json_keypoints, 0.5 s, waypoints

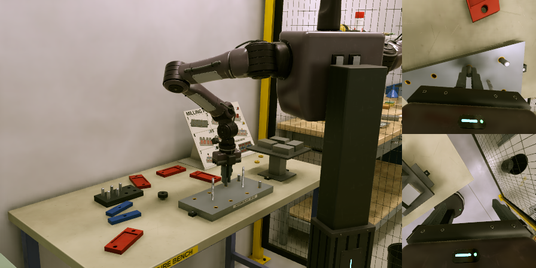R 457 -391 1111, 0 0 -100, 0 -100 0, 110. L 372 201 906, 1 0 -100, 15 -99 0, 10. Base. Camera -1088 799 1500, 92 -31 -25, -31 -95 1
{"right": {"points": [457.0, -391.7, 1231.2, 457.3, -326.2, 1111.5, 457.1, -456.2, 1111.0]}, "left": {"points": [371.3, 201.6, 1026.4, 374.3, 186.1, 906.5, 369.7, 216.2, 906.4]}, "base": [0.0, 0.0, 0.000]}

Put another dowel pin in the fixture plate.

{"right": {"points": [457.2, -391.5, 1231.2, 457.5, -326.2, 1111.3, 457.3, -456.2, 1111.0]}, "left": {"points": [371.5, 201.1, 1016.2, 373.8, 190.7, 896.3, 370.7, 210.9, 896.2]}, "base": [-0.1, 0.1, 0.000]}
